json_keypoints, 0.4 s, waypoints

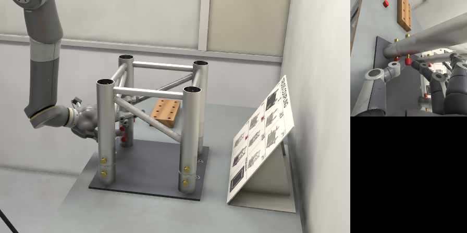R 586 147 96, 70 59 -40, 56 -11 82, 14, tips 0 -21 175, 30 107 170, 0 17 178, -30 108 170. Base. Camera 873 -1245 775, -7 91 -41, 99 9 4
{"arm": {"points": [502.0, 76.6, 144.3, 576.3, 149.1, 81.7, 595.6, 145.5, 109.8], "thumb": [0.0, -21.0, 175.3], "index": [30.3, 107.1, 169.8], "middle": [0.0, 16.6, 178.0], "ring": [-30.3, 107.5, 169.5]}, "base": [0.0, 0.0, 0.000]}

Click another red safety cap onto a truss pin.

{"arm": {"points": [502.9, 81.6, 144.3, 581.1, 153.4, 87.5, 592.4, 151.2, 103.9], "thumb": [0.0, -18.0, 174.3], "index": [30.3, 107.4, 169.6], "middle": [0.0, 12.2, 176.7], "ring": [-30.3, 106.7, 169.9]}}
